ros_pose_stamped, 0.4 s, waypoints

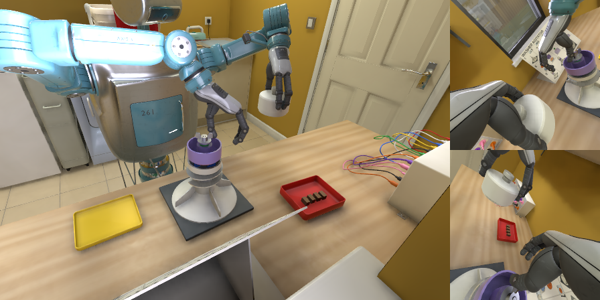R 532 30 1037, 0 0 -100, 77 64 0, 44, tips 18 20 124, 24 80 125, 6 79 125. L 506 226 1091, 0 0 -100, -91 42 0, 86, tips 15 4 125, 21 -98 126, 4 -96 125. Base. Camera 932 -272 1328, -66 51 -56, 58 81 4
right_pose: {position: {x: 0.5318, y: 0.0300, z: 1.0369}, orientation: {x: -0.427, y: -0.904, z: 0.001, w: 0.000}}
right_gripper: {position: 0.0440}
right_thumb: {thumb_x: 0.0181, thumb_y: 0.0204, thumb_z: 0.1243}
right_index: {index_x: 0.0244, index_y: 0.0795, index_z: 0.1254}
right_middle: {middle_x: 0.0064, middle_y: 0.0793, middle_z: 0.1252}
left_pose: {position: {x: 0.5055, y: 0.2258, z: 1.0914}, orientation: {x: -0.540, y: 0.842, z: -0.002, w: 0.000}}
left_gripper: {position: 0.0857}
left_thumb: {thumb_x: 0.0153, thumb_y: 0.0036, thumb_z: 0.1246}
left_index: {index_x: 0.0210, index_y: -0.0977, index_z: 0.1256}
left_middle: {middle_x: 0.0039, middle_y: -0.0965, middle_z: 0.1252}
base: {forward: 0.0000, left: 0.0000, turn_left: 0.000}

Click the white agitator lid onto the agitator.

right_pose: {position: {x: 0.5362, y: 0.0287, z: 1.0371}, orientation: {x: -0.426, y: -0.905, z: 0.001, w: -0.001}}
right_gripper: {position: 0.0416}
right_thumb: {thumb_x: 0.0120, thumb_y: 0.0204, thumb_z: 0.1237}
right_index: {index_x: 0.0243, index_y: 0.0800, index_z: 0.1248}
right_middle: {middle_x: 0.0063, middle_y: 0.0789, middle_z: 0.1251}
left_pose: {position: {x: 0.5063, y: 0.2255, z: 1.0912}, orientation: {x: -0.540, y: 0.842, z: -0.002, w: 0.000}}
left_gripper: {position: 0.0708}
left_thumb: {thumb_x: 0.0157, thumb_y: -0.0088, thumb_z: 0.1263}
left_index: {index_x: 0.0205, index_y: -0.0906, index_z: 0.1268}
left_middle: {middle_x: 0.0041, middle_y: -0.0915, middle_z: 0.1252}
base: {forward: 0.0001, left: -0.0001, turn_left: 0.000}
